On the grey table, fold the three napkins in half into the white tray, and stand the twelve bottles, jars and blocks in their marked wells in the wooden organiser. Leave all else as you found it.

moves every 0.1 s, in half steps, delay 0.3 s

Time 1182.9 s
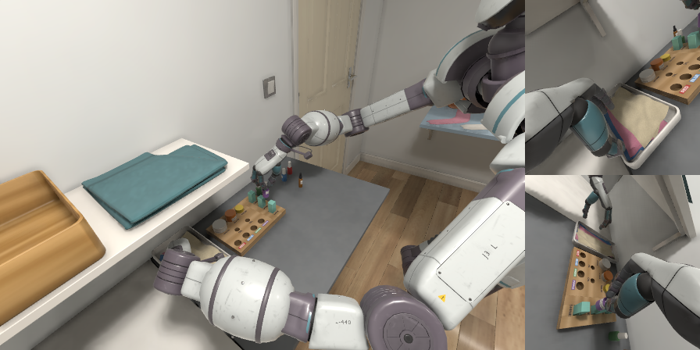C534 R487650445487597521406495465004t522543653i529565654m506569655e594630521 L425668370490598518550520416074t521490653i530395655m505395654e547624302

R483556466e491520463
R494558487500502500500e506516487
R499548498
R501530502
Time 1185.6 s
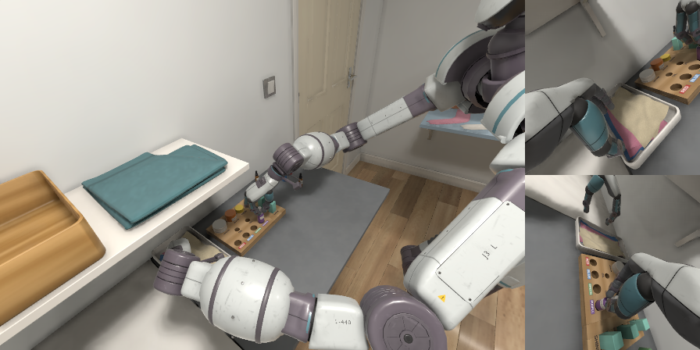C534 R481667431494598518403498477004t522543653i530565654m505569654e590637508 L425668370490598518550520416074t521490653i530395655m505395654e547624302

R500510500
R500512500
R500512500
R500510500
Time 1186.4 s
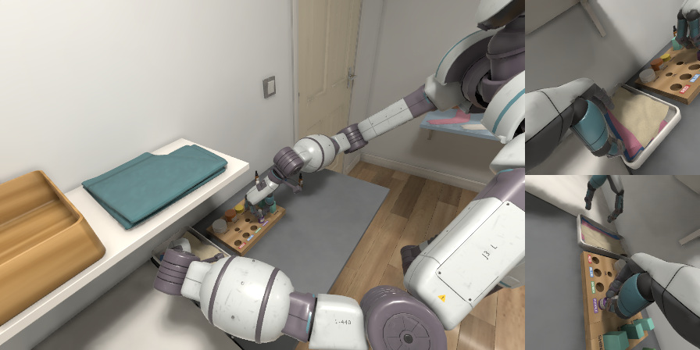C534 R481671431494598518403498477004t522543653i530565654m505569654e591638507 L425668370490598518550520416074t521490653i530395655m505395654e547624302

hold
hold
hold
Rt499505499i500499500m501496499
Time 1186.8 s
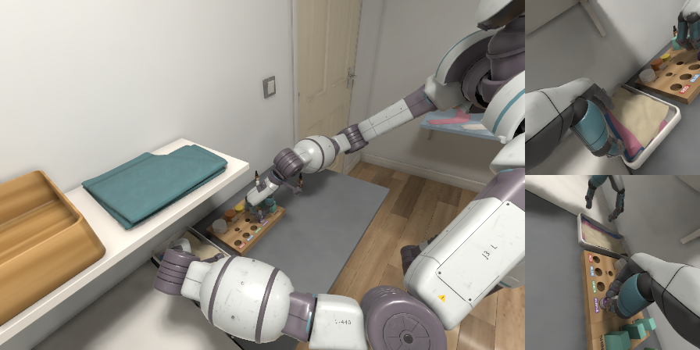C534 R481672431494598518403498477004t522543653i530565654m505569654e591639507 L425668370490598518550520416074t521490653i530395655m505395654e547624302

R500498500t501500500i500499500m500499500
Rt500499500i500501500m500501500
hold
Rt499500500i500502500m500501500
Rt500499500i500502500m500501500
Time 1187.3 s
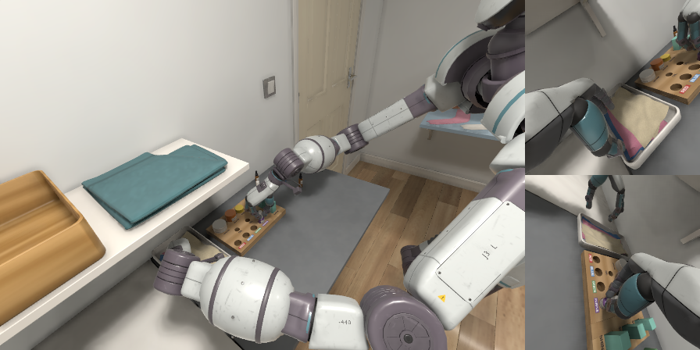C534 R481672431494598518403498477006t522541653i530565654m505570655e591639507 L425668370490598518550520416074t521490653i530395655m505395654e547624302

Rt500495500i500506500m500505499
Rt500492500i500514500m500511499
hold
Rt500497500i500508501
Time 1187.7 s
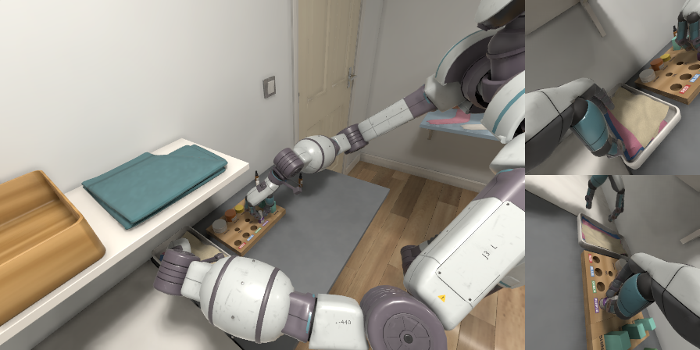C534 R481672431494598518403498477010t522539653i530568654m505572655e591639507 L425668370490598518550520416074t521490653i530395655m505395654e547624302

Rt500501500m501501501
hold
hold
hold
R500480500
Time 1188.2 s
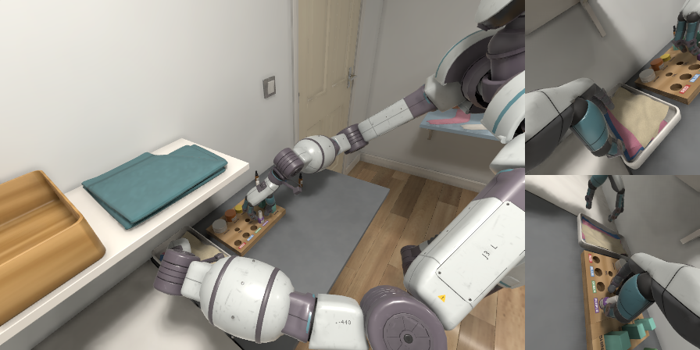C534 R481672431494598518403498477026t522535653i530581655m506581655e591639507 L425668370490598518550520416074t521490653i530395655m505395654e547624302

R500460500499500498500
R498452508497502499500e487480510
R498462520496506500500t500499500i500501500e496484517
R496472554493508500500m500501500e514488534
R494480586491510501500e529492548
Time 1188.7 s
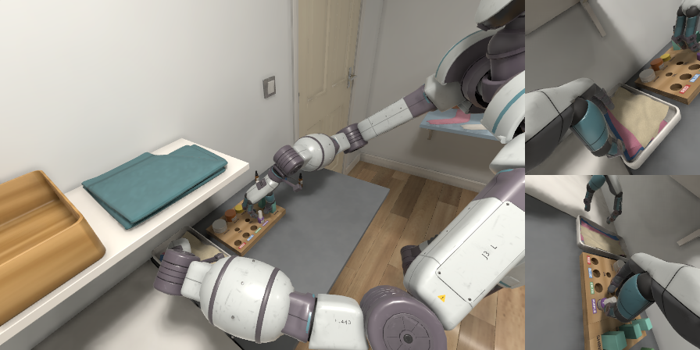C534 R481666431494598517403498477026t522535653i530581655m506581655e589636508 L425668370490598518550520416074t521490653i530395655m505395654e547624302

R494490597491512501500i500501500e537492552
R497498594491512501500
R498500588491510501500t500499500i500501500
R498500588491510501500
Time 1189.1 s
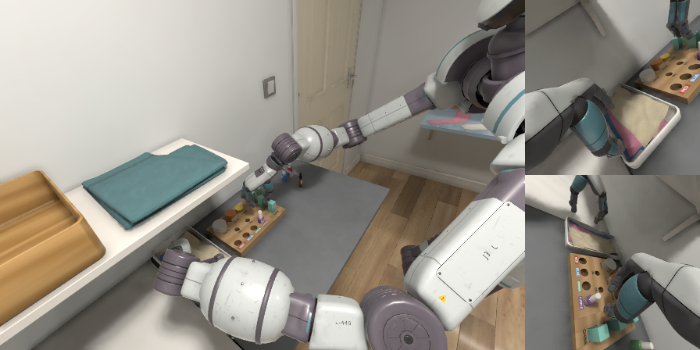C534 R480661444495599513402497483027t522534653i530582655m506582655e594634517 L425668370490598518550520416074t521490653i530395655m505395654e547624302

R497500586491510501500t500499500i500501500m500501500
R497500586493510500500
R495502590493510500500t500499500e531486539
R491502588494508501500
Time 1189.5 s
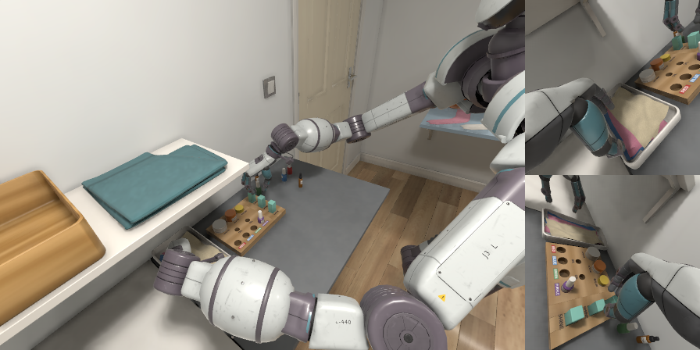C534 R479660463495600506401495491029t522533653i530583655m506582655e602633525 L425668370490598518550520416074t521490653i530395655m505395654e547624302

R490506575494506501500
R491512557496504500500
R496522531
R497530511
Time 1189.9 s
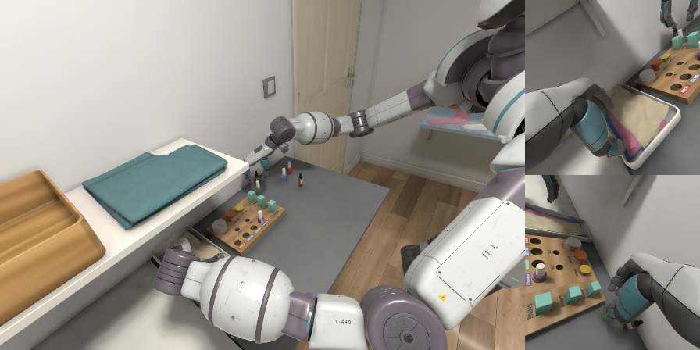C534 R478661481495600501400495497030t521533653i530583655m506583655e608631533 L425668370490598518550520416074t521490653i530395655m505395654e547624303

R500524500
hold
R500500500
hold
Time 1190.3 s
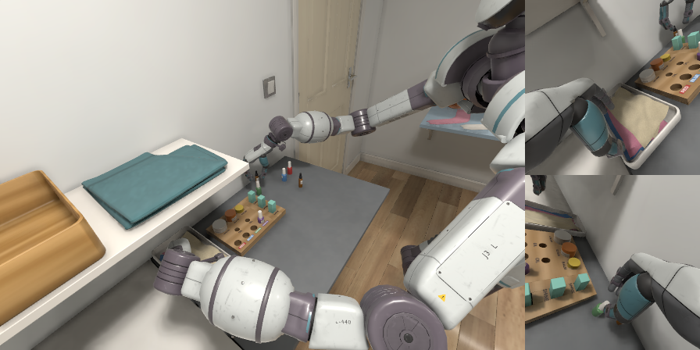C534 R477666486495600500400495498030t521533653i530583655m506583655e610632533 L425668370490598518550520416074t521490653i530395655m505395654e547624302

hold
R499506498
R501510497t500501500i500499500
R502518499
R502522499m500499500
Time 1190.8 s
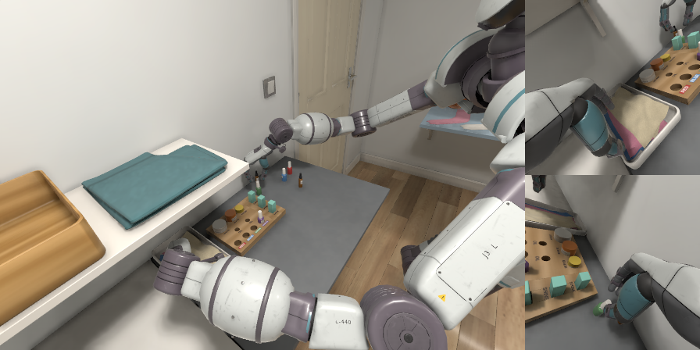C534 R477666486495600500400495499030t521533653i530583655m506583655e610632533 L425668370490598518550520416074t521490653i530395655m505395654e547624303

R503524498
R502522496
R501518497
R501514497
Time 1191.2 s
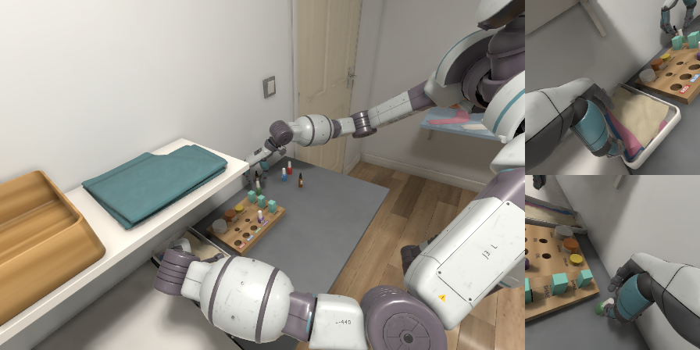C534 R477670486495600500400495499029t522533653i530582655m506583655e611634532 L425668370490598518550520416074t521490653i530395655m505395654e547624303

hold
hold
hold
Rt500502500i500497500m500497500
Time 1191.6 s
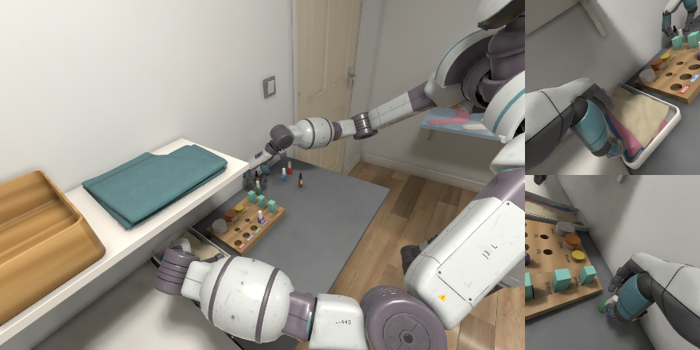C534 R477673486495600500400495499028t522533653i530582655m506582655e612635531 L425668370490598518550520416074t521490653i530395655m505395654e547624302

Rt500506500i500494500m500494500
Ri500494500m500494500
Rt500505500i500494500m500494500
Rt500505500i500494500m500494500
Rt500505500i500494500m500494500
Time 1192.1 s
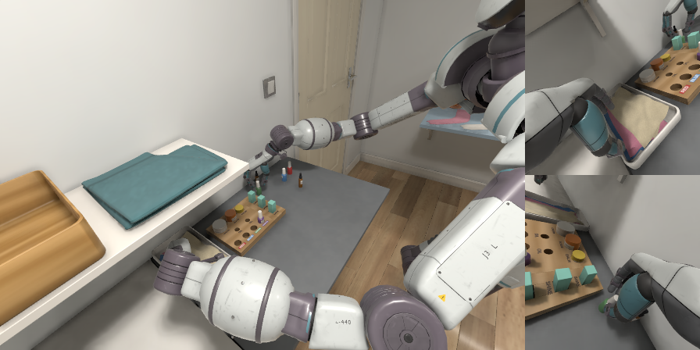C534 R478673486495600500400495499021t522537653i530578655m506578655e612635531 L425668370490598518550520416074t521490653i530395655m505395654e547624302

Rt500505500i500493500m500494500
Rt499500499i500493499m500499499
Rt500503499i500498499m500497498
Rt500507498i500498499
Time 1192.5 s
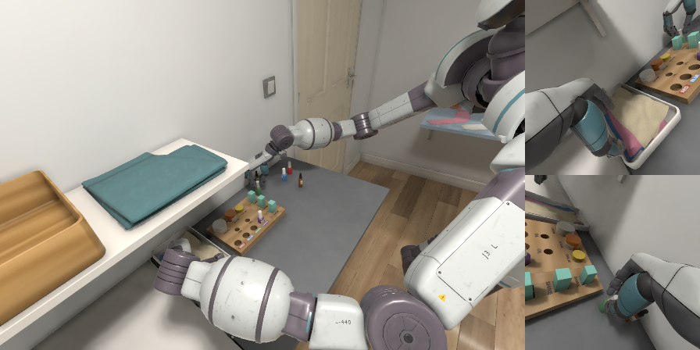C534 R478673486495600500400495499009t522542654i530571655m506572656e612635531 L425668370490598518550520416074t521490653i530395655m505395654e547624302

Rt500510497i500497498m500496498
Rt500511497i500496498m500495498
Rt500509498
Rt499505499i500499500
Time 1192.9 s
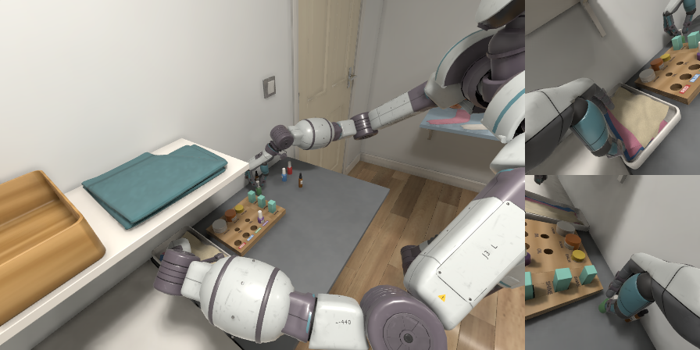C534 R477674486495600500400495499005t522543653i530566654m506571655e612635531 L425668370490598518550520416074t521490653i530395655m505395654e547624302

hold
hold
R500482500
R500460500
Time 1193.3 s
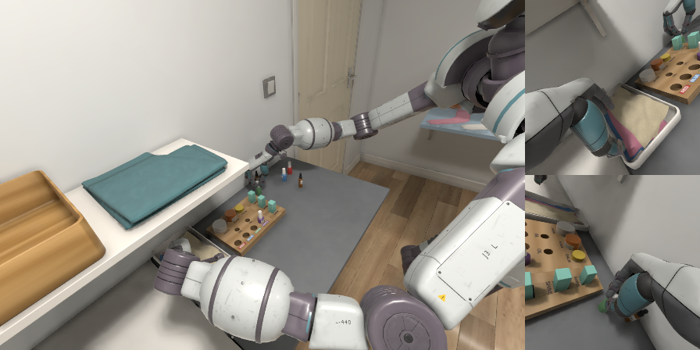C534 R478673486495600500400495499003t522545653i530565653m505571655e612635531 L425668370490598518550520416074t521490653i530395655m505395654e547624302

R498438501e488476515
R501430497e483472515
R499422487e476474508
R498424471500502500500e470480497
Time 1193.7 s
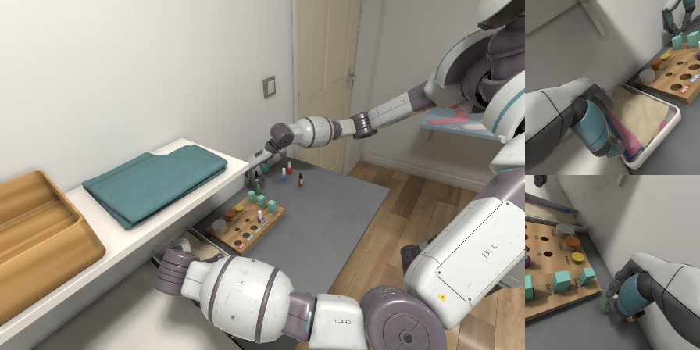C534 R477668485494600500400494499003t522545653i530565654m505571655e610633533 L425668370490598518550520416074t521490653i530395655m505395654e547624303

R495442449500504500500
R491466433
R485482415501506497500
R483486405502506499500
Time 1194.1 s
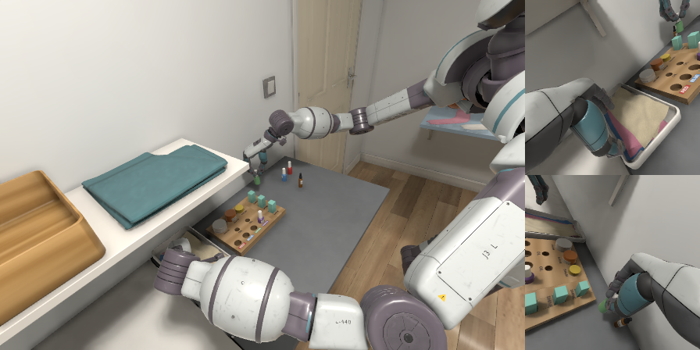C534 R477652481494600500400494500003t522545653i530565654m505571655e605628532 L425668370490598518550520416074t521490653i530395655m505395654e547624302

R484494402500506500500
R484496406500506500500t498505498e454508444
R485502408500506500500m501494498e455506443
R484506409501506502500e459508438
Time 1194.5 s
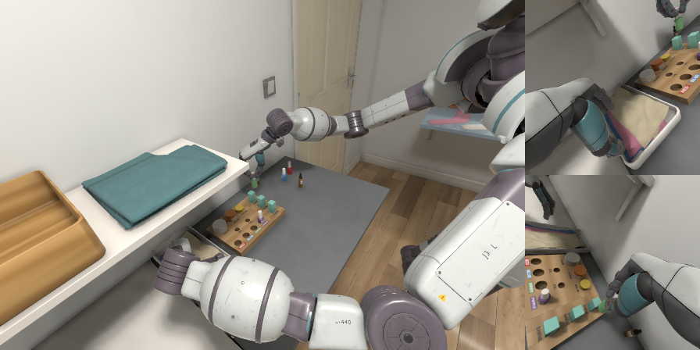C534 R474649463495600500400495503003t522545653i530565654m505571655e595631521 L425668370490598518550520416074t521490653i530395655m505395654e547624302

R486514410501506502500e464510438
R490516412500506500500
R499526414500504500500
R504536420500504500500
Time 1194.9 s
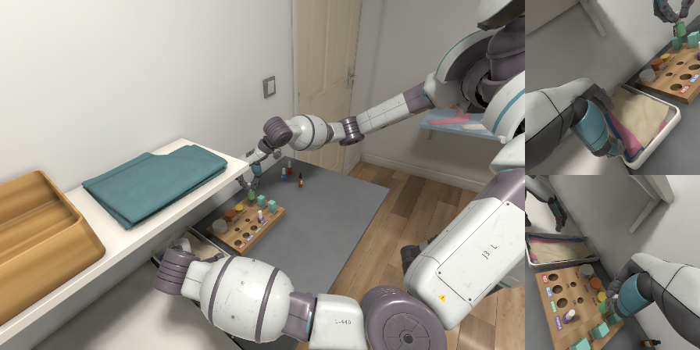C534 R471649444495600500400495508003t522544653i530565653m505571655e586632508 L425668370490598518550520416074t521490653i530395655m505395654e547624302

R513550440500504500500
R516554464
R512550485501502502500
R505538497e512512500
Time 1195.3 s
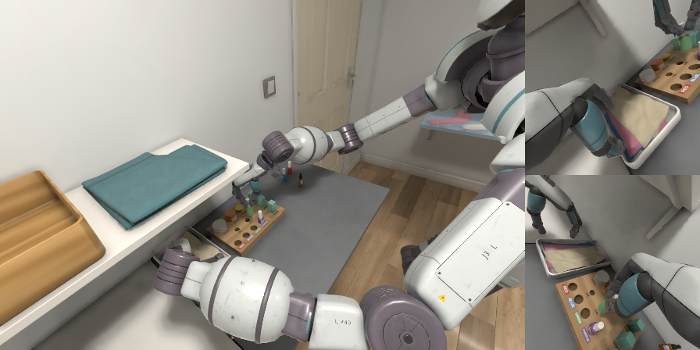C534 R471656426495600501401495512003t522544653i530565653m505571655e583637497 L425668370490598518550520416074t521490653i530395655m505395654e547624302

R501522502e505502504
hold
hold
hold
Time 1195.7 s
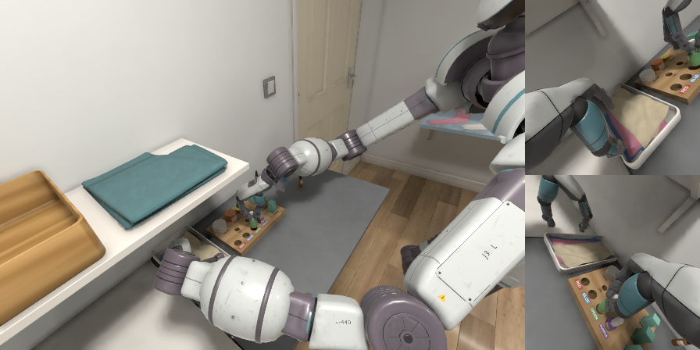C534 R473665423495600501401495513003t522544653i530565653m505571655e585640496 L425668370490598518550520416074t521490653i530395655m505395654e547624302

R501502497502500503500
R501504494503500505500
R501504494503500505500
hold
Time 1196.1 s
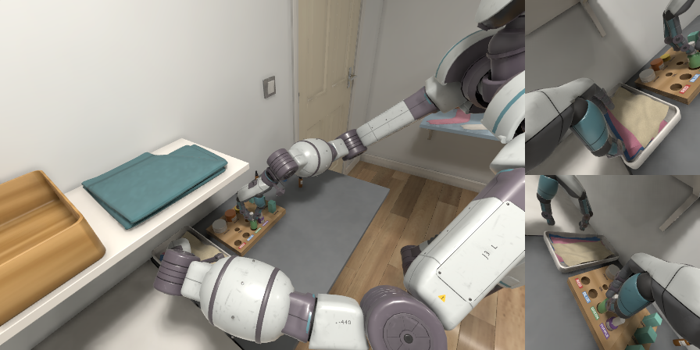C534 R473666423494600502401494513003t522544653i530565653m505571655e586640496 L425668370490598518550520416074t521490653i530395655m505395654e547624302

hold
hold
R501502502
hold
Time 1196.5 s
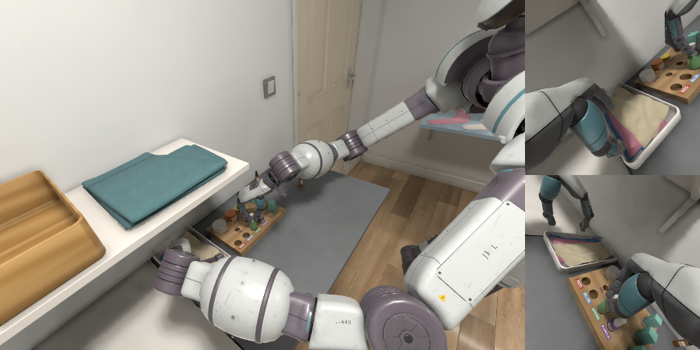C534 R473666423492600503401491513003t522544653i530565653m505571655e586641495 L425668370490598518550520416074t521490653i530395655m505395654e547624302

R499500503
hold
hold
hold
hold
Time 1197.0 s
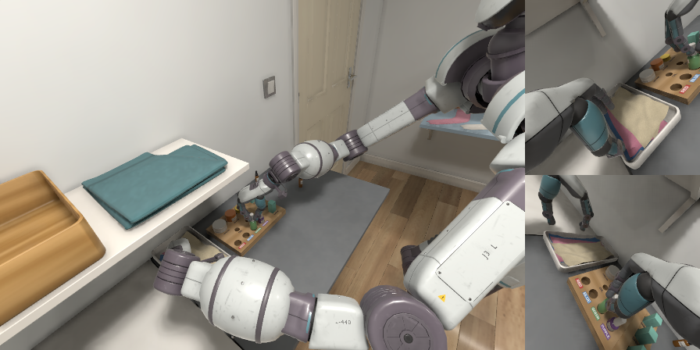C534 R473666423492600503401491513003t522544653i530565653m505571655e586641496 L425668370490598518550520416074t521490653i530395655m505395654e547624302

R502502499
hold
R500502500
R500504500
R500506500
R500508500
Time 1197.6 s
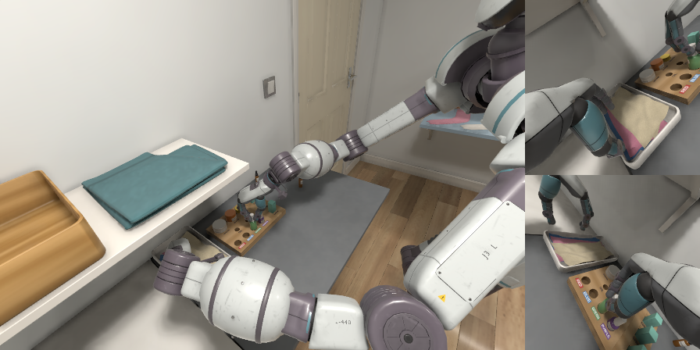C534 R473667423492600503401491513003t522544653i530565653m505571655e586641496 L425668370490598518550520416074t521490653i530395655m505395654e547624302

R500510500
R500512500
R500512500
R500510500
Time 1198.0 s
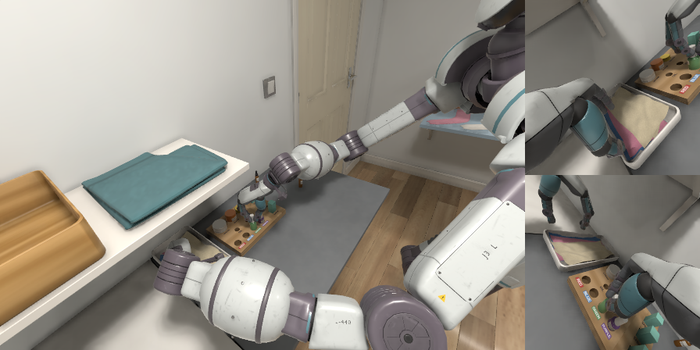C534 R473668423492600503401491513003t522544653i530565653m505571655e587641496 L425668370490598518550520416074t521490653i530395655m505395654e547624302

R502510499
R500508500
hold
hold
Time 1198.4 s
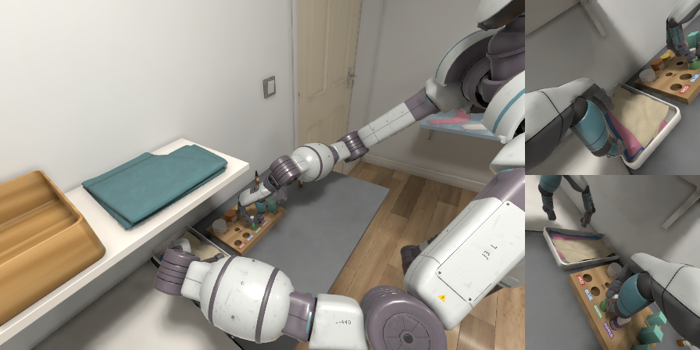C534 R473671423492600503401491513003t522544653i530565653m505571655e588642495 L425668370490598518550520416074t521490653i530395655m505395654e547624302

hold
Rt499503499i500501500m500497498
Rt501500500i500499500m500499500
Rt500499500i500501500m500501500
hold
Rt499499500i500502500m500501500
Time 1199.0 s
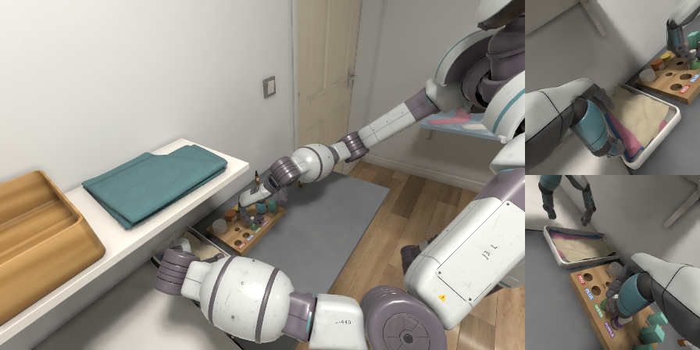C534 R473672423492600503401491513004t522544653i530565653m505572655e588642495 L425668370490598518550520416074t521490653i530395655m505395654e547624302

Rt500499500i500502500m500501500
Rt500495500i500507500m500505499
Rt500492500i500513501m501509499
Rt499493500i500512501
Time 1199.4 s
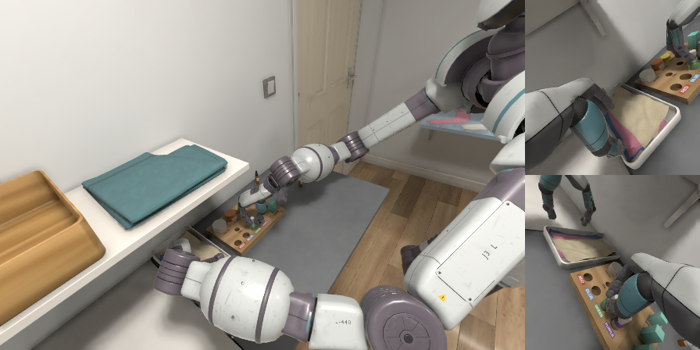C534 R473671423492600503401491513007t522542653i530566653m505573656e588642495 L425668370490598518550520416074t521490653i530395655m505395654e547624302

Ri500508501m500504500
hold
hold
hold
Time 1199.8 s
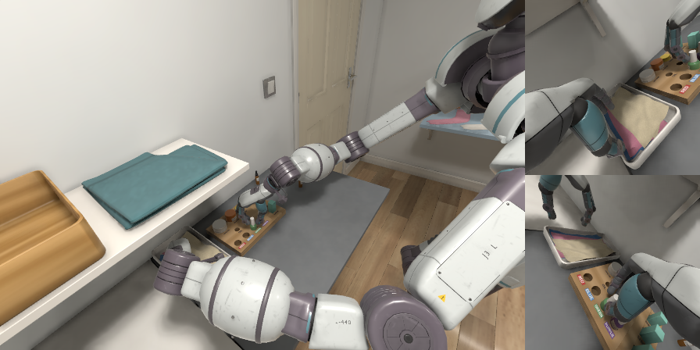C534 R473671423492600503401491513025t522535653i530579654m506582655e588642495 L425668370490598518550520416074t521490653i530395655m505395654e547624302

hold
R500478500
R500456500
R501450506
R509462518499500498500i500501500e494484520
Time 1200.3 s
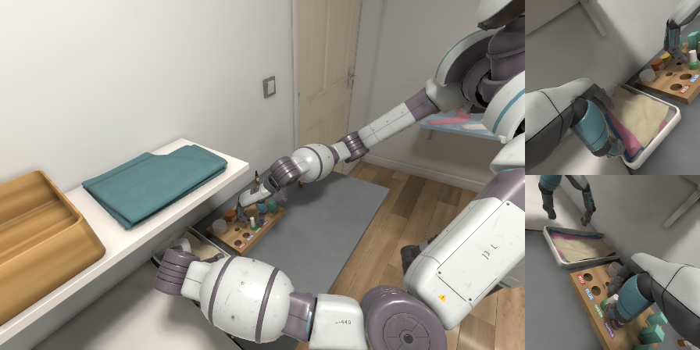C534 R473670423492600503401491513026t521534653i530581655m505582655e588642495 L425668370490598518550520416074t521490653i530395655m505395654e547624302

R520472551e512488546
R531476580499500498500e534492566
R536488593e547496572
R537492590499500498500t500499500i500501500e548496569
